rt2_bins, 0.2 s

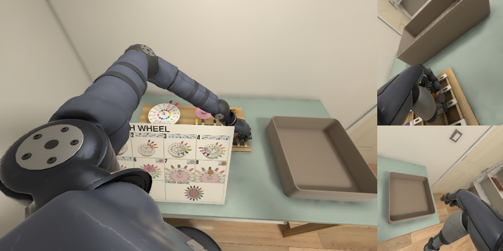R 475 -183 417, 0 0 -100, 100 0 0, 96, tips 15 -12 123, 21 106 124, 4 106 125, -13 107 122, -28 104 102. L 561 167 13, 1 -2 -100, -68 73 -2, 3, tips 17 -34 106, 18 -61 108, 6 -43 74, -10 -40 66, -22 -39 59. Base. Head 43 51. Camera 106 51 646, 46 42 -78, 68 -74 0

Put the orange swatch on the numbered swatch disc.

0 128 128 128 128 128 128 0 128 128 128 128 128 128 128 128 128 128 128 128 128 128 128 128 128 128 128 128 128 248 128 126 128 128 130 128 128 128 128 128 128 128 128 128 128 128 128 128 128 128
